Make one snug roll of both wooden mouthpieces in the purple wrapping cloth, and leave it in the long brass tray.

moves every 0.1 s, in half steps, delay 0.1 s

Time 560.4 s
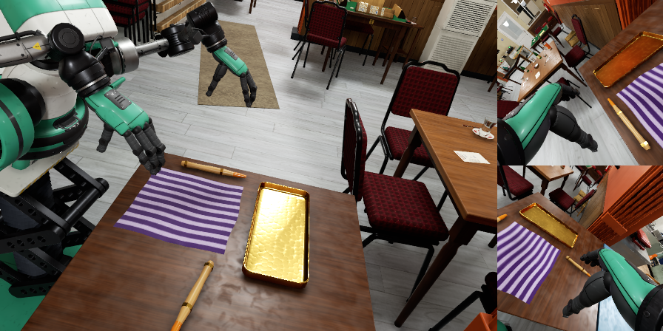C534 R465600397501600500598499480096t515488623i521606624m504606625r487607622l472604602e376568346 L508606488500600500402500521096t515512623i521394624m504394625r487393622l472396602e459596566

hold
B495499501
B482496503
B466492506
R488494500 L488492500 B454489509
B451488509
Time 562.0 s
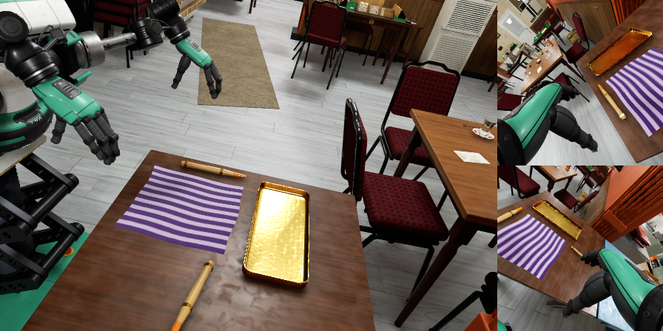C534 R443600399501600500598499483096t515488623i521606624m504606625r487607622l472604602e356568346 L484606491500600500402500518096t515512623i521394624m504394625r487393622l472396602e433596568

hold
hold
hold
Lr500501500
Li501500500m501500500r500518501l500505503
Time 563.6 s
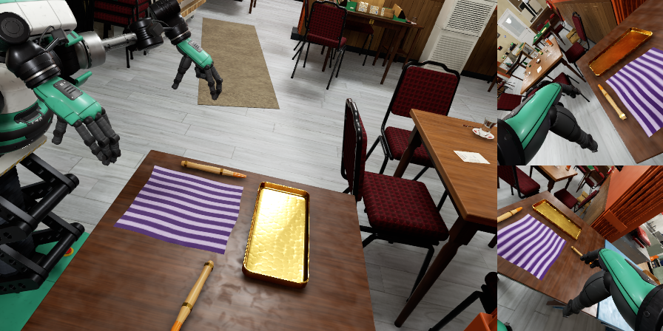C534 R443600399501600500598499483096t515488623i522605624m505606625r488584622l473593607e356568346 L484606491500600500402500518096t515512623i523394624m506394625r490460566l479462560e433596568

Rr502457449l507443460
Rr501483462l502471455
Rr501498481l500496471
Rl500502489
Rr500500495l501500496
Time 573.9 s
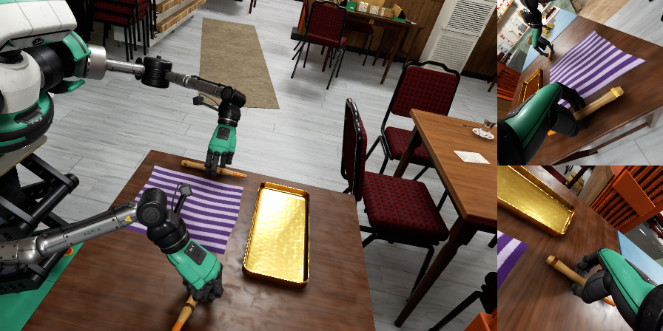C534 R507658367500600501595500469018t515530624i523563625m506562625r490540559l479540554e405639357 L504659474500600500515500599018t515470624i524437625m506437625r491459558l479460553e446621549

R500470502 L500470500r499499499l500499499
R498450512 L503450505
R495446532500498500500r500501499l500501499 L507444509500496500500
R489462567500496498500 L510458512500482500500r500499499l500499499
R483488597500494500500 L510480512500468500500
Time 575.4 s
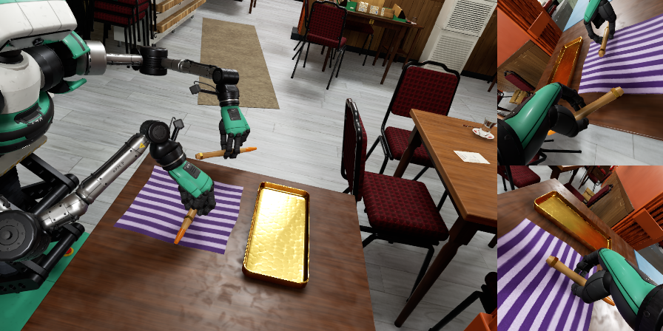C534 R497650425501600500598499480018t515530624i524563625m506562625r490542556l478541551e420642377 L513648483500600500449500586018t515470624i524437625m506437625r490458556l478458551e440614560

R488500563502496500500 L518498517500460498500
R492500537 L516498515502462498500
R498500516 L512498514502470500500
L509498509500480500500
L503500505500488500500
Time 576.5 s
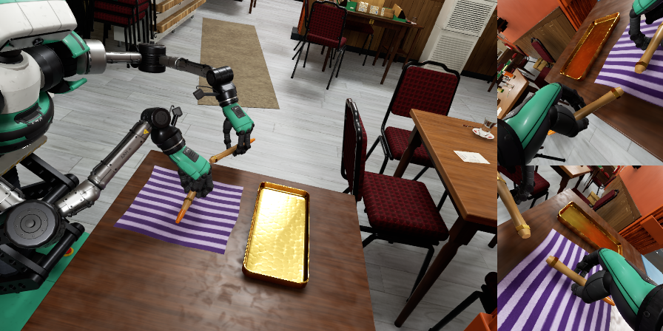C534 R495651437500600501598500482018t515530624i524563625m506562625r490542556l478541551e421643383 L517648487500600500423500564018t515470624i524437625m506437625r490458556l478458551e439613561

R498532500 L500498500500478500500
R500530500t500506499i500497499m500497499r500501500 L500498500500472500500
R500520500t500502500i500499500m500499500 L498500500500470500500
Rt500499500i500501500m500501500r500499500 L498500500500468500500
Ri500502500m500501500r500499500 L498498500500468500500e503490496
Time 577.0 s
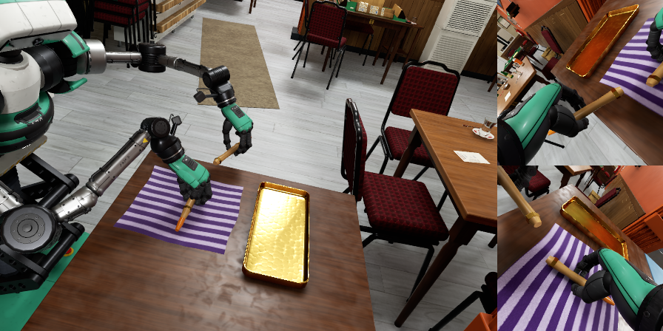C534 R495657437500600501598500482019t515529624i524563625m506563625r490543556l478541551e419645382 L517648487500600500412500547018t515470624i524437625m506437625r490458556l478458551e439613561

Rt500499500i500502500m500502500 L500498500500468500500
Rt500498500i500503500m500503500 L500498500502476500500
Rt500496500i500506500m500506500r500500501l500499501 L498500500502482500500
Rr500498503l500499504 L500498500
Rr500499506l500499503
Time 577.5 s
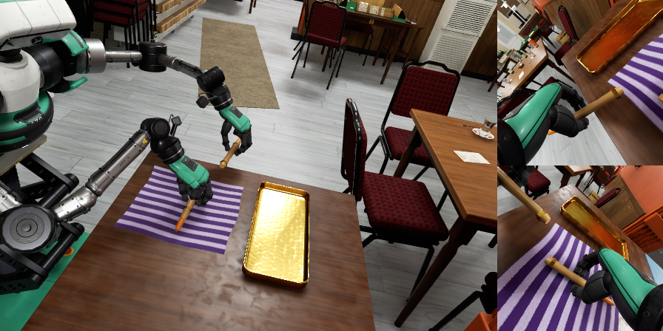C534 R495657437500600501598500482028t515525624i524568625m506568625r490542557l478541552e419645382 L517648487500600500403500526018t515470624i524437625m506437625r490458556l478458551e440612560

Rr500499504l501498503
Rt500499500r500500503l501498503 Lt502492498r500499500
Rr500500502l501499503
R498492500
R498482500r500500502l500500502
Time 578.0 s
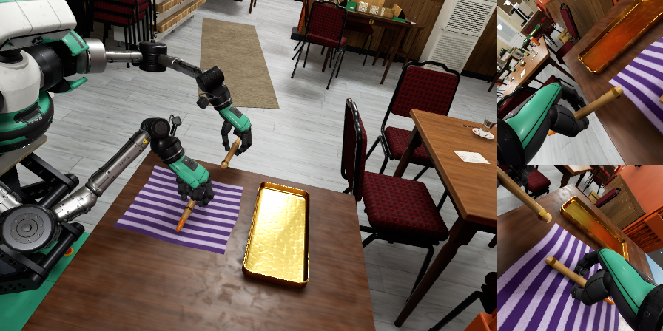C534 R495657437500600501598500482031t515524624i524570625m506570625r491540563l479539557e419645382 L517648487500600500403500526018t516470624i524437625m506437625r490457556l478458551e440612560

R501466492498498500500r500500502 L497500493
R504454476 L495500483500498500500
R506458448500496500500t500499500i500501500m500501500r500500502l500501501 L490502462
R509476418502494500500 L486504437500496500500
R512492397500492502500t500498500i500501500m500502500 L479506412
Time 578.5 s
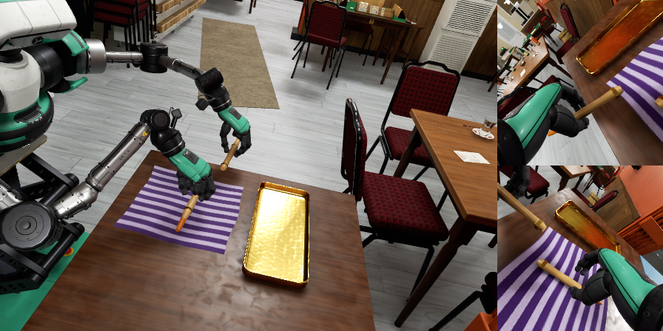C534 R495649430501600500599499484032t515523624i524571625m506570625r491540566l478539559e419642377 L516648482500600500403500525018t516470624i524437625m506437625r490457556l478458551e443612556

R513498389500490502500e466492434 L476508397500496500500e536500439
R513496391500490500500i500501500 L474508393500496500500e535496431
R513496391500490500500 L474506393500494500500e534498422
R513496391500492500500t500499500i500502500m500501500 L474504393500494500500e529500418
R513498391500492500500 L473508390e526502413
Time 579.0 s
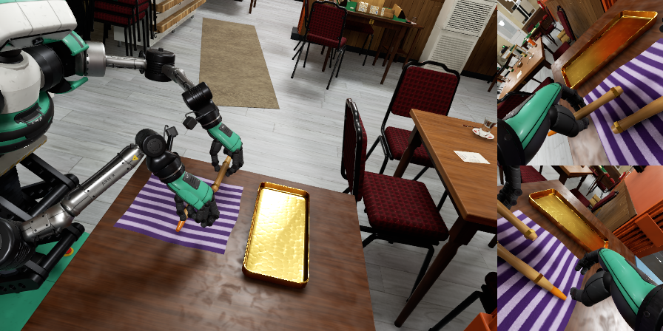C534 R499648403500600500600500493035t515522624i524572625m506572625r491540566l478539560e410639363 L510650457499600500402499521018t516470624i524437625m506437625r490457556l478458551e452612538

R512496397500492500500t500498500m500501500 L474506395498496498500e520500414
R511498405500492500500m500501500 L474508405500496500500e513502417
R510496423500494500500 L482504424500496500500e509500431
R506496446500496498500 L486504447e504500452
R502498472 L492502470
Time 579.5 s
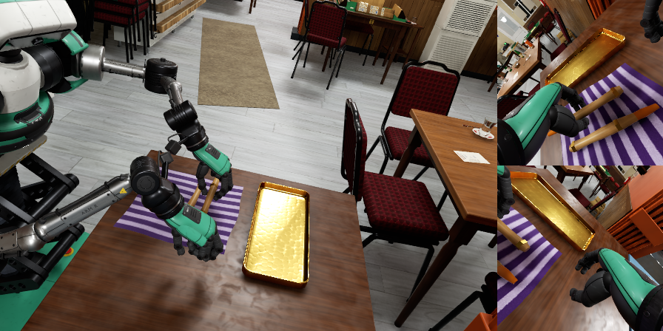C534 R502647380500600501600500499039t514520624i524573625m506574625r491540566l478539560e405637356 L504652434499600501402499518018t516470624i524437625m506437625r490457556l478458551e455612519

hold
hold
R500500502
hold
L500502500
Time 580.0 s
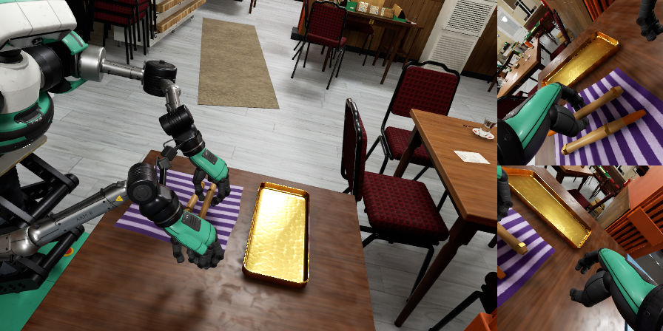C534 R502647377501600501600499500039t514520624i524573625m506574625r491540566l478539560e405637355 L504652431500600500402500518018t516470624i524437625m506437625r490457556l478458551e455612518

L500512500
L500524502
L498530502
L498530500t500494499i500503500
L500518500t500498500i500501500m500501500
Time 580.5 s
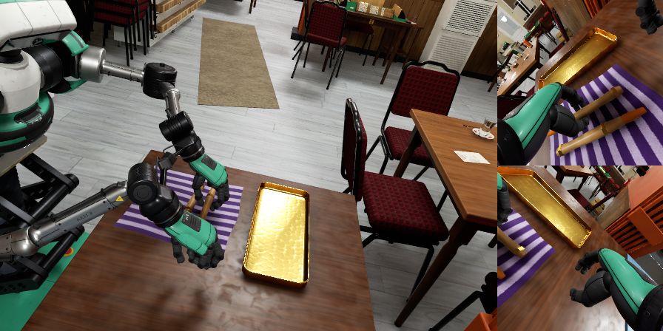C534 R502647377501600501600499499039t514520624i524573625m506574625r491540566l478539560e405637355 L504658431500600500402499518018t516470624i524437625m506437625r490457556l478458551e455615518

L500506500t500501500i500499500m500499500
Lt500501500m500499500
Lt500502500i500498500m500498500
Lt500502500i500497500m500497500
Lt500504500i500495500m500495500r500501501l500501501
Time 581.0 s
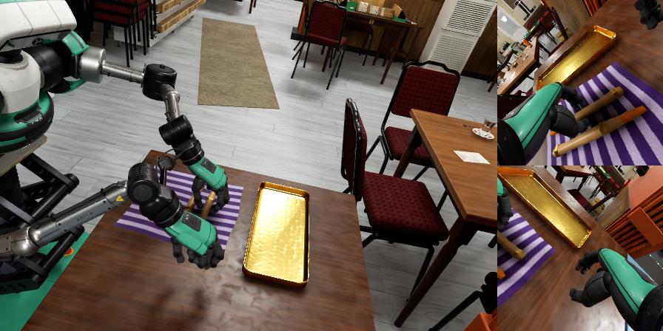C534 R502647377501600501600499499039t514520624i524573625m506574625r491540566l478539560e405637355 L504659431500600500402500518023t515472624i524434625m506434625r490457556l478458551e454615518

Lt500504500r500500503l500500503
Lr500501504l500501504
Lm500499500l501503504
Lt500501500r500503504l501502505
Lr500502504
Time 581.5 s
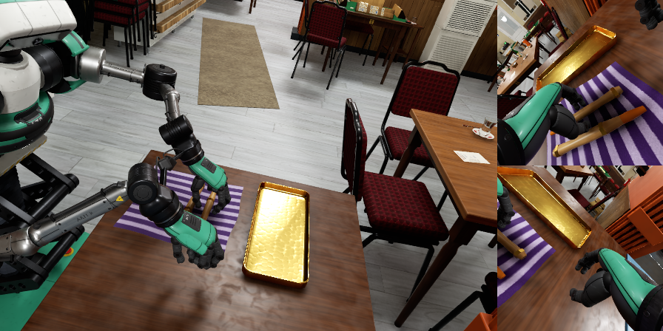C534 R502647377501600501600499499039t514520624i524573625m506574625r491540566l478539560e405637355 L504659431500600500402500518031t515476624i524430625m506430625r490459561l479461556e454615518

Lr500502503l500500502
Lr500500502l500500502
Lr500500502
hold
L498494500
L498484500
R501498504 L503470505i500499500m500499500
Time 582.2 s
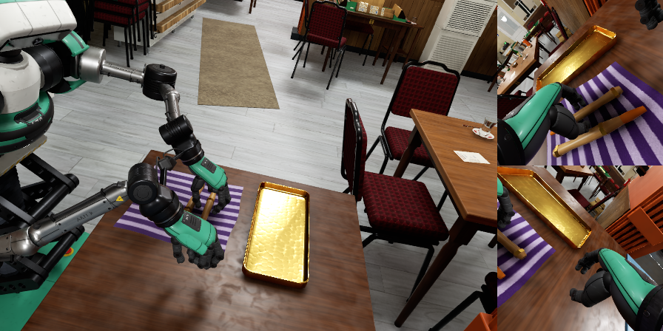C534 R502647377501600501600499499039t514520624i524573625m506574625r491540566l478539560e405637355 L504658431500600500402500518031t515476624i524430625m506430625r490460566l478461560e455615518

R506500511 L510456516
R514500527 L525456536500504500500t500502500i500498500m500498500
R521502544 L541474559500512500500e498486548
R531502562 L555492577500516500500t500502500i499498500m500498500e494492562
R537506577 L560500584500516500500
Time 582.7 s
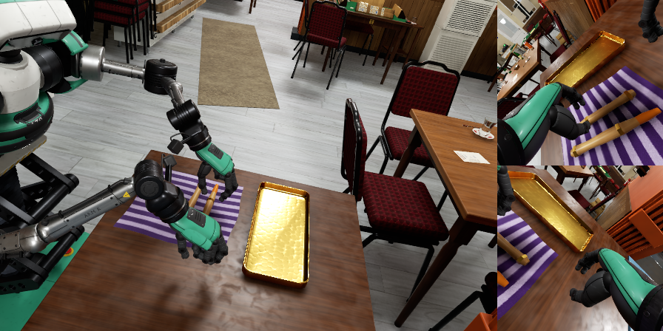C534 R505648384500600501600500499039t514520624i524573625m506574625r491540566l478539560e410637360 L510650439500600500403500523035t515478624i524428625m506428625r490460566l478461560e454612526

R538502579500500500500 L556498580498514500500t500502500i500498500
R534504570 L549500573500512500500m500499500
R528500553 L539498559500510500500
R519500535 L526498539
R509500520 L513500520500504500500
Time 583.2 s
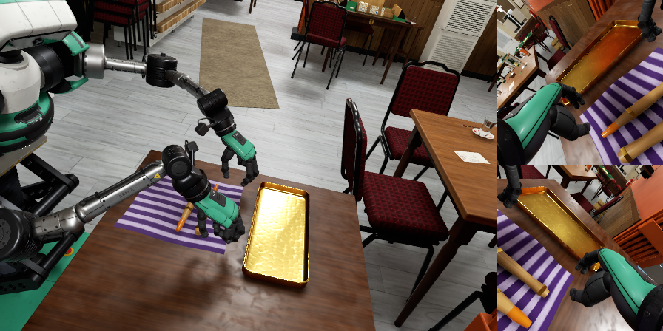C534 R514648400500600501600500499039t514520624i524573625m506574625r491540566l478539560e419635370 L522650457499600500406499533039t515480624i524426625m507426625r490460566l478461560e452613536

R503500509500500500500 L505498507
L500498502
hold
hold
L500500500
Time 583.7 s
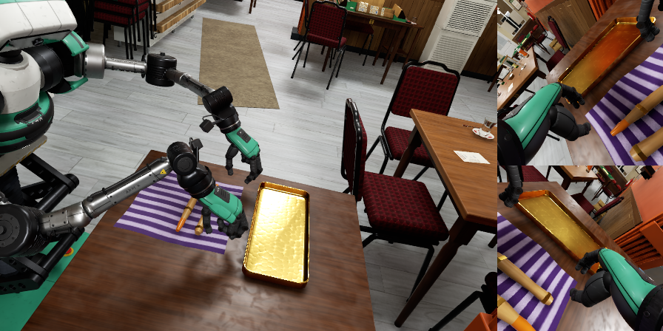C534 R515649402500600501600500500039t514520624i524573625m506574625r491540566l478539560e419635371 L523650459499600500406499534039t515480624i524426625m507426625r490460566l478461560e452613537

hold
R498504500 L498504500
R498512500 L498512498
R500526500 L497526495
R502538500 L495536493
R502540500 L495540493
R500532500 L497532495
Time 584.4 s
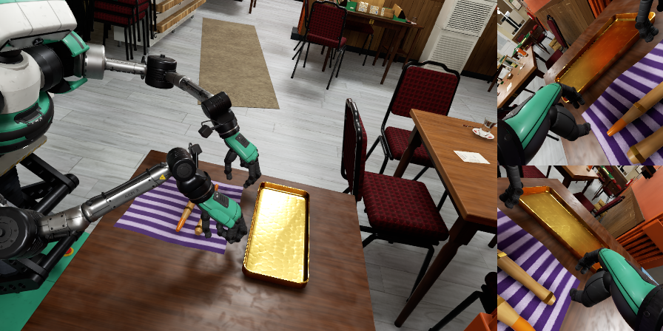C534 R515655402500600501600500499039t514520624i524573625m506574625r491540566l478539560e418638371 L523656458499600500406499534039t515480624i524426625m507426625r490460566l478461560e452616537

R498522500 L496522497
R498512500 L498512500
R500506500 L500508500
hold
R500508500
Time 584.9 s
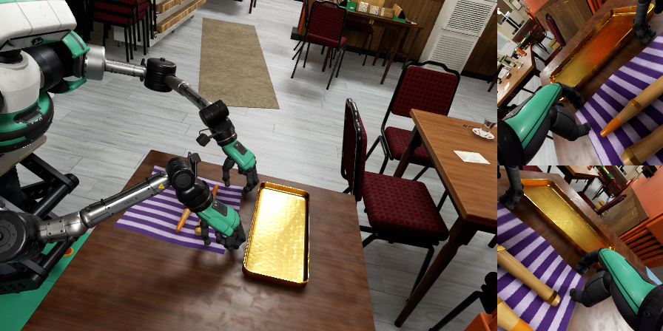C534 R515658402500600501600500499039t514520624i524573625m506574625r491540566l478539560e417640371 L522659457500600500406500534039t515480624i524426625m507427625r490460566l478461560e451617536

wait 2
Rt501500501i499500500
hold
Lt500501500m500499501
hold
R500508500t501503500i501498500m500497500 Lt500497500i500502500m500502500
R498506500i501499500m500499500 L496506501i500501500m500501500
R494506501500500502500t501508498i500497499m500497499r499500498l500500498 L491506503t501493499i500503500m500503499r500499499l501500498
R492504501t500505500i500496500m500496500r499500500l501500500 L491504505t501489498i499506499m500505499r500500497
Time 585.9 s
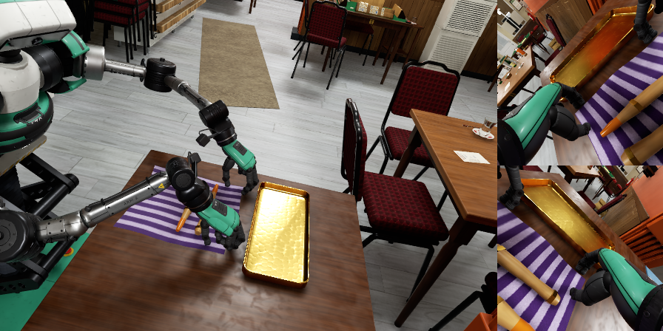C534 R514658402499600501600501499035t515522625i524572625m506572625r491540566l478539560e417640371 L522659457500600500406500534036t514478624i524427625m506427625r490460566l478461560e451618537

R490504500t500504500i500493500m500493500 L491504505t501489498m500505499l501500497
R490504500t500502501i500491501m500496501r500500501 L489504504i499506499m500504499r500500497
R488504500t500505500i500494500m500494500 L489504504t500495499i500505499m500504499r500500497l501500497
R488504500t500504500i500494500m500495500 L489502504r500500497
R488506498t500504500i500493500m500494500 L489502504t500497500i500504500m500503500r500500497l500500498
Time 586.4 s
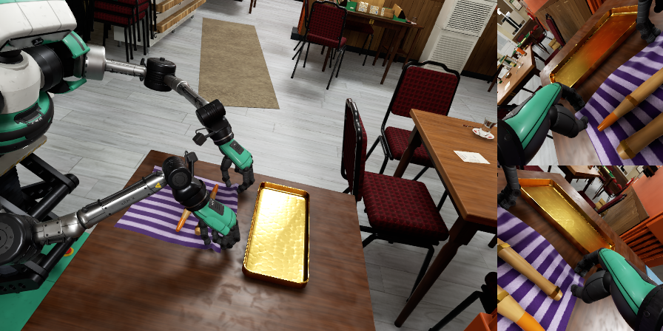C534 R512658402500600501600500499020t515530624i524565626m506564625r490540566l479539560e415641369 L520660458500600500406500534017t516466622i523433624m506434623r490460561l479461556e451618539

R488504498t500503500m500495500 L489502504i500503500r500500497l500500498
R488504498t500504500i499493499m500495500 L491502505t500497500i500503500m500502500l500500498
Rt500504500i499492499m500494500 Lt500497499i500504500m500503500r499499498l500499498
Rt500504500i500493499m500495500 Lt500497499
Rt500504500i500494500m500495500 L500504500i500503500m500503500l500499499
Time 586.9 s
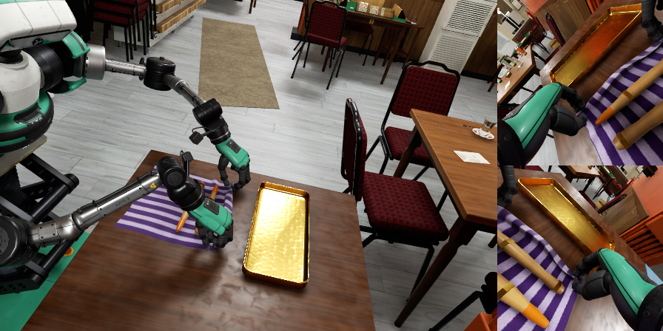C534 R510658402499600500600501499005t515535624i524556626m506555625r490540566l479539560e414641368 L518660459500600500406500534009t516462622i523437624m506438624r490460557l479460552e450618540

Rt500505500i500495500m500495500 Lt500498500i500503500r500498499l500499499
R500500500500500500500t499505500i500495500m500494500 L500500500500500500500m500502500
Rt499506499i500494498m500494499 Lt500498500i500503500m500502500l500499499
Rt499508499 Lt500498500m500502500r500498499
Rt500507498i499498499 Lt500498500i499503500m500502500
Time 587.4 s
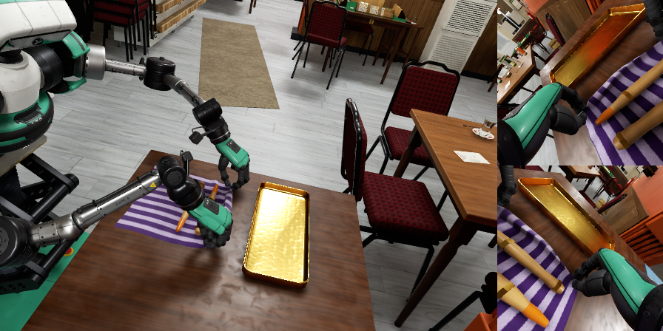C534 R510658402499600500600501499000t515536626i524548625m507550626r490540566l479539560e414641368 L518660459500600500406500534003t516459621i523441624m506442624r490458556l478458551e450618540

Rt501512496i498497499m499494497r500500498l500500499 Lt500498500m500502500
Rt501517494i498495498m499492496r500500497l500500497 Lt500497499i500503499m500502499
Rt501518494i498494498 Lm500502499
Rr500500497l501500497
Rm498492496r500500497 Lt500498500
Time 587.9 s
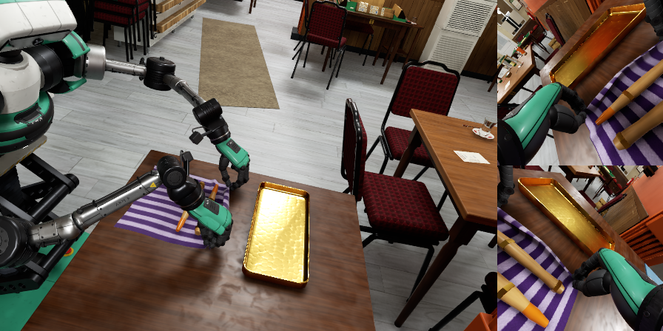C534 R510658402499600500600501499000t515537625i524548625m508550626r490540563l479539556e414641368 L518660459500600500406500534000t516457621i523443624m506444623r490457556l478458551e450618540

Rl501501498 Li499502500
R500500500r500500497l500500498
Rl500500498 L500502500t500497499m500502500
Rr500501497l500500498 L500502500i500503499
Rl500501498
Rr500501498
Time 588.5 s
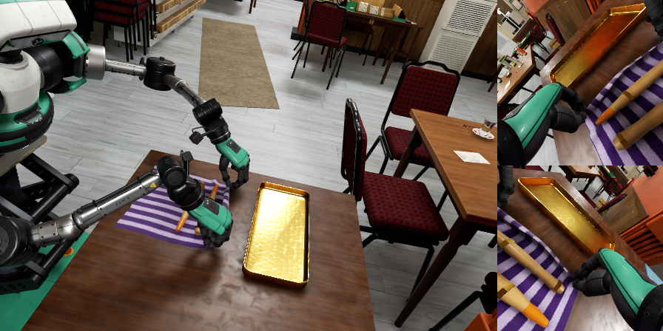C534 R510658402499600500600501499000t515537625i524548625m506549626r490541558l479540552e414641369 L518660459500600500406500534000t516457622i523444624m507445623r490457556l478458551e450618540

Rr500501498l500501499
R498494500500500498500l500501499 L498496500500500498500
R494484501499500494500r500501499 L494484501499500494500
R490474502500498490500r499502499 L490474502497500491500
R486470502500498490500 L487468504496500489500
R490476500499498492500 L490474502
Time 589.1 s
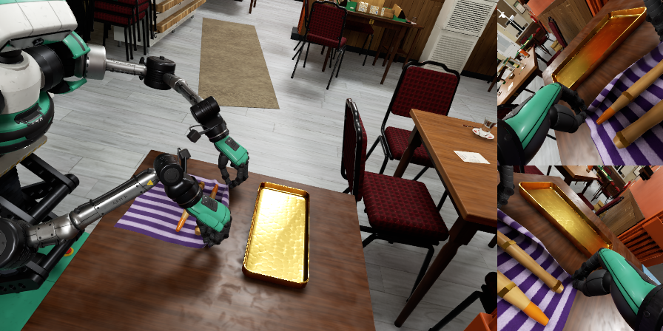C534 R509654402504600500600496500000t515537625i524548625m506549626r490543556l478542551e413641367 L517657459504600499406504534000t516457622i523444624m507445623r490457556l478458551e449617543

R494488501 L496486501499500496500
hold
hold
hold
R500498500
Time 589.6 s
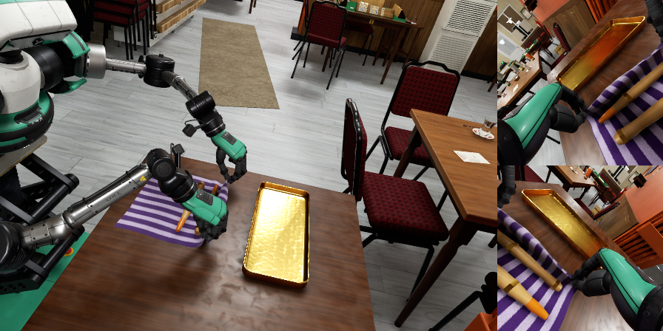C534 R508652402506600500600494501000t515537625i524547625m506549626r490543556l478542551e412642366 L516654459507600498406507534000t516457622i523444624m507445623r490457556l478458551e449617544

hold
R494498501500500498500 L494498501500500498500
R484498501501500494500 L484498501499500496500
R467496505502500490500 L469496505497500491500
R450496508500500486500 L454492509496500487500
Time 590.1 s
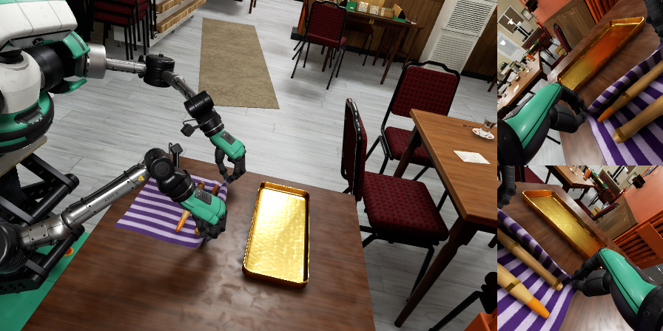C534 R506652402509600500600491501000t515537625i524547625m506549626r490543556l478542551e409643364 L514654459508600497406509534000t516457622i523444624m507445623r490457556l478458551e448617547

R442496511501500484500 L446492512495500483500
R440496511501500484500 L444496511495500483500
R442500509501500482500 L448500510495498483500e476504539
R446506508501500480500 L452506509493500481500e476504535
R454510507501500480500 L458508508493500481500
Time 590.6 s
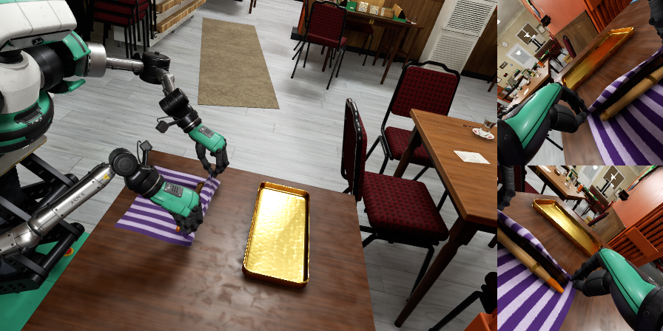C534 R493651405524597500597476500000t515537625i524547625m506549626r490543556l478542551e395648356 L501653462523597492409524533000t516457622i523444624m507445623r490457556l478458551e441619557

R465508507501500484500 L467510507494500485500
R479504505500500490500 L479504503498500490500
hold
R498500500 L498500500500500500500
hold
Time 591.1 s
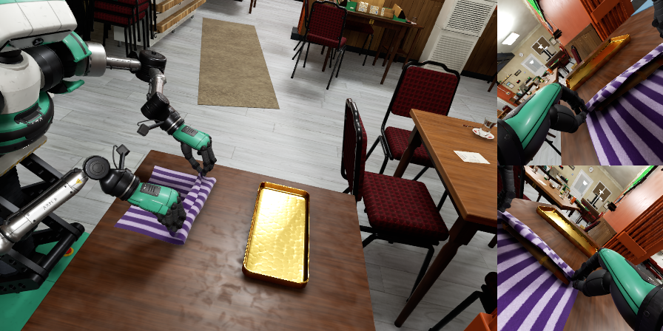C534 R487653406534594500594466500000t515537625i524547625m506549626r490543556l478542551e388650354 L496654463532594489412534532000t516457622i523444624m507445623r490457556l478458551e439621560

hold
R494500501t501516495i498495498m499494497 L496498501t500497499
R490500500500500502500t501509497i500501500m500500498r500499502l500500501 L490498502502500502500t500502501i500499500m500498501r500502502l500501501
R484498501501500508500t501497499i501512502m501511500r500498506l501499503 L483498503503500507500t499511502i500493501m500492502r500502503l501502506
R479496503500500512500t500490499i501517501m501517500r500499506l501498507 L479498503504500511500t499516502i500489501m500488502r500502506l500501506
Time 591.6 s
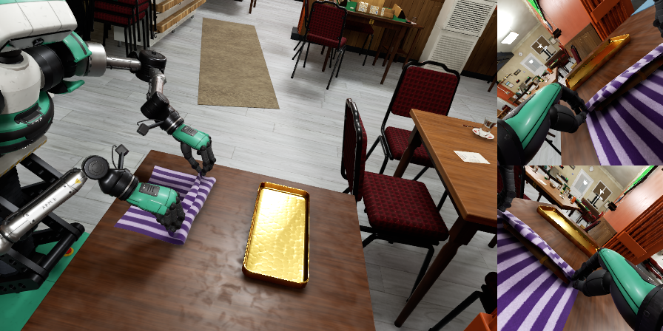C534 R485653406533594500594467500000t515537625i524548625m506550625r490542557l478542552e388650354 L494654463531595489411533532000t516458622i523443624m507444624r490458557l478459552e439621561

R477496504500498514500t501488499i501519501m500517500r500499504l500498504 L475498502504502515500t499514502l500501504
R473496506499498516500t500491500i500514499m500509500r500500502 L473496504506502515500t500508501l500500502
R465494507499496520500i499506499r500500502l500500502 L465494505507504519500r500500502l501500502
R456492509498492524500t500500501i499500499e511482494 L454492507509506522500i500499500m500499500r500500502
R443490513499488522500t500497500i500502499m500503500r500500502 L444490509507512521500t500503500i500497500m500497500r500500502
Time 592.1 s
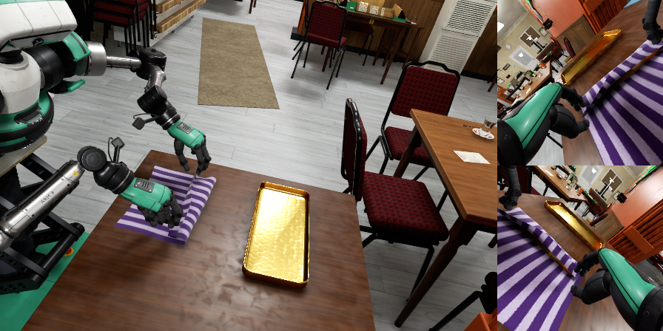C534 R478652407519598500598481502026t515526624i524568626m507567625r490541563l478539558e390648353 L487654464518598493408519535026t515473624i523433625m507433626r490459563l478460558e439618561

R432486518499486520500t500499500i500501500m500502500r500500502l501500501 L435486512507516517500t500502500i500498500m500498500r500500502l500501501
R426486521499484518500t500495500i500506500m500505500 L427486515508518515500t500505500i500495500m500495500r500500502
R428484519498484516500t500498500i500502500m500502500r500499501 L429484515508516513500t500502500i500498500m500498500e487480518
R445488516498486512500t500496500i500504500m500504500l500500501 L446488512506512511500t500504500i500496500m500496500r500501501
R464492511498492510500t500497500 L464492509503508509500i500498500
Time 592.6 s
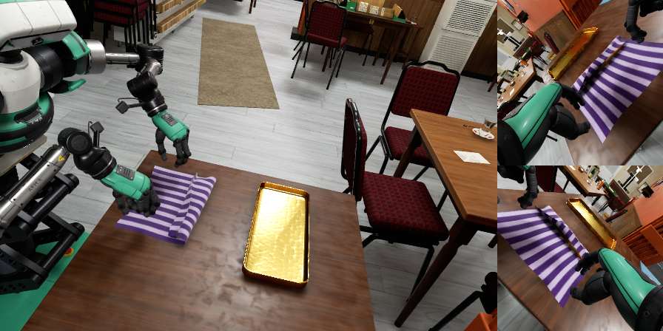C534 R460649412504600500599496515034t515523625i524571625m507572625r490541566l479539559e389645350 L470651468504600499412504547034t515477624i524428625m507428626r490459565l478461559e436614565

R483496505501496506500 L483496503501504506500
hold
R500500500
hold
hold
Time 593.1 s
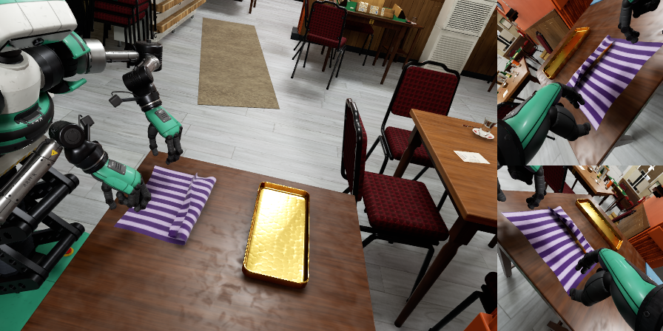C534 R457648413500600500598499518039t515520625i524573625m507574625r490540566l478539560e389645350 L467650469500600500413500550039t515480624i524426625m507426626r490460566l478461559e435614566

R500504500 L496502497
R500512502 L491506491
R500526502 L488518488
R499536504 L491536491
R500538502 L495546495
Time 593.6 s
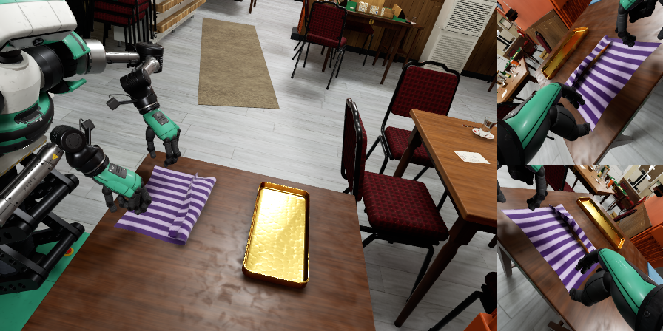C534 R457653413500600500598500518039t515520625i524573625m507574625r490540566l478539560e387646350 L465654467500600500413500550039t515480624i524426625m507426626r490460566l478461559e436616565

R499532504 L498540500
R500522502 L500526500
R500512500 L500514500
R500506500 L500506500
R500506500 L498506500
